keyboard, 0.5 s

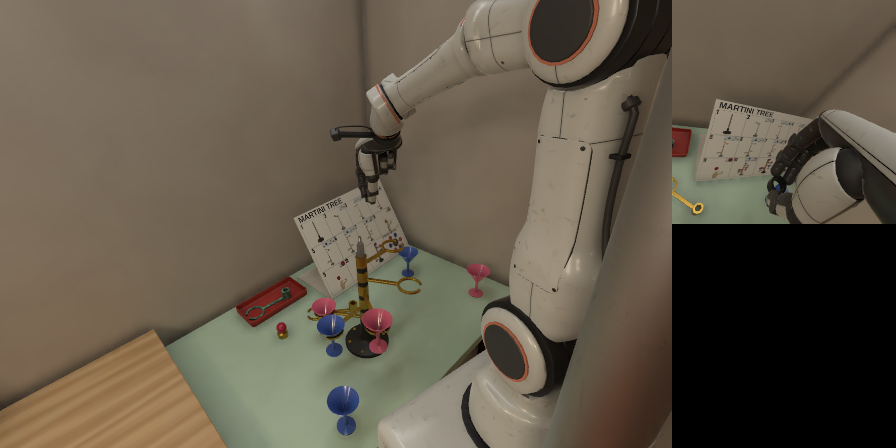R 55 383 857, -1 100 4, -12 -4 99, 18, tips 22 45 176, 33 85 178, 9 84 178, -14 60 80, -31 60 72. Base. Camera 790, -4 48 88, 100 9 0

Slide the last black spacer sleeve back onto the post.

> a30 f15 s95 e19 x15
